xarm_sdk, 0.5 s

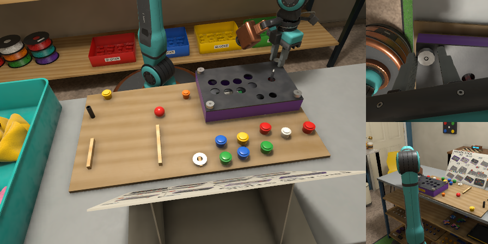R 558 282 87, 0 0 -100, 100 -5 0, 32. Camera 1074 -307 610, -61 25 -75, 45 89 -6
arm.set_servo_cartesian([557.9, 281.6, 87.2, 180.0, -0.1, 87.1])
arm.set_gripper_position(250)

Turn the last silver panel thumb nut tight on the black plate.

arm.set_servo_cartesian([558.2, 282.4, 86.7, 180.2, -0.1, 158.1])
